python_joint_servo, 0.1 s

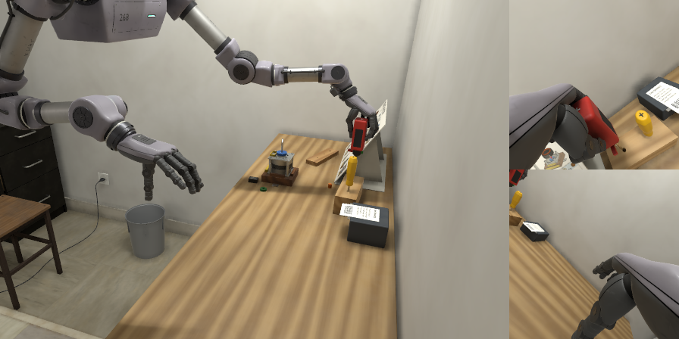R joints -40 8 138 0 -40 0, 322 -291 287, 35 -8 -93, 93 13 34, 96, tips 15 -12 123, 26 105 124, 5 106 125, -16 106 122, -40 102 103. L joints 37 14 57 25 -58 -15, 672 368 244, 2 -9 -100, -99 10 -3, 35, tips 13 -18 123, 22 -68 125, 5 -68 124, -12 -43 56, -28 -40 51. Torso joints 698. Base. Camera 698 -911 658, -27 87 -41, 95 31 3
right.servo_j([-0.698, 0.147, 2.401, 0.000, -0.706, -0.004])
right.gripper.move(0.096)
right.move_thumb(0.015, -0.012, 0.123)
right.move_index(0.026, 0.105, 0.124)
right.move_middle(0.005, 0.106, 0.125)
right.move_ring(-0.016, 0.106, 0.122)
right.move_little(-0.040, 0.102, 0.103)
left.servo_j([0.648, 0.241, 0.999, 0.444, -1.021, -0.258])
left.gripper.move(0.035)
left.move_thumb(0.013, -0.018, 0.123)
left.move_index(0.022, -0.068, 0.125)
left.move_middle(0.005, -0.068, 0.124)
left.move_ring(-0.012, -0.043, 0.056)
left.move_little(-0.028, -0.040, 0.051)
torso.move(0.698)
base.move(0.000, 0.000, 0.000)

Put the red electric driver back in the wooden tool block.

right.servo_j([-0.697, 0.146, 2.401, 0.000, -0.707, -0.005])
left.servo_j([0.651, 0.242, 0.988, 0.446, -1.015, -0.262])
left.gripper.move(0.020)
left.move_thumb(0.025, -0.080, 0.087)
left.move_index(0.020, -0.039, 0.113)
left.move_middle(0.005, -0.039, 0.109)
left.move_little(-0.027, -0.040, 0.052)
